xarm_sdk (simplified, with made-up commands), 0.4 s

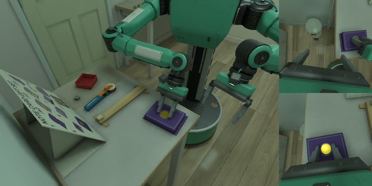R 640 44 45, 51 -4 -86, -9 -100 0, 41. L 607 232 123, 34 -14 -93, -36 -93 1, 109. Base. Camera 1088 213 598, -61 -39 -68, -50 86 -5
right.set_servo_cartesian([640.0, 44.1, 44.9, -179.9, -31.0, -5.1])
right.set_gripper_position(314)
left.set_servo_cartesian([606.7, 231.9, 122.6, 179.6, -21.8, -21.1])
left.set_gripper_position(845)
base.move(0.0, 0.0, 0.0)

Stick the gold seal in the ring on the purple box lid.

right.set_servo_cartesian([640.2, 44.5, 50.8, -180.4, -30.5, -4.8])
left.set_servo_cartesian([606.8, 231.8, 122.5, 179.6, -21.7, -21.1])
base.move(-0.1, 0.0, 0.0)
